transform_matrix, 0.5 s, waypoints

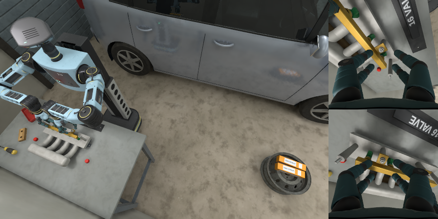R 367 -76 965, 19 5 -98, -36 93 -2, 43, tips 18 -31 131, 19 29 131, -19 29 131, -19 -29 131. L 357 82 976, 17 5 -98, -83 55 -12, 44, tips 19 31 132, 19 -29 131, -19 -29 131, -19 29 131. Base. Camera 501 871 1950, -42 -21 -88, -33 94 -6
right matrix: -0.913 -0.362 0.186 0.367 -0.358 0.932 0.053 -0.076 -0.193 -0.018 -0.981 0.965; gripper: 0.043; thumb: 0.018 -0.031 0.131; index: 0.019 0.029 0.131; middle: -0.019 0.029 0.131; ring: -0.019 -0.029 0.131
left matrix: -0.532 -0.829 0.171 0.357 -0.836 0.546 0.047 0.082 -0.132 -0.118 -0.984 0.976; gripper: 0.044; thumb: 0.019 0.031 0.132; index: 0.019 -0.029 0.131; middle: -0.019 -0.029 0.131; ring: -0.019 0.029 0.131
base: 0.000 0.000 0.000

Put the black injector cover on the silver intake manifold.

right matrix: -0.680 -0.725 0.113 0.310 -0.726 0.687 0.038 -0.071 -0.105 -0.056 -0.993 0.973; gripper: 0.044; thumb: 0.019 -0.031 0.131; index: 0.019 0.030 0.131; middle: -0.019 0.030 0.131
left matrix: 0.568 -0.815 0.112 0.312 -0.822 -0.568 0.032 0.095 0.038 -0.110 -0.993 0.975; gripper: 0.043; thumb: 0.019 0.030 0.131; middle: -0.019 -0.031 0.131; ring: -0.019 0.030 0.131
base: 0.000 0.000 -0.001
